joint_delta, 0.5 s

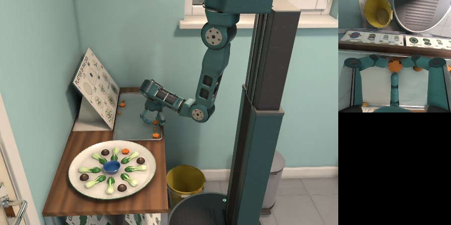R joints 29 1 104 -40 -98 -103, 317 -214 7, 0 0 -100, 41 91 0, 36, tips 0 -26 136, 23 13 137, -23 13 137. Torso joints 690. Base. Camera 300 1148 935, -3 -84 -54, -100 3 1

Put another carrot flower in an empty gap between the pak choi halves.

R496515469501511514501t500499500i499500500m501500500 B500500500
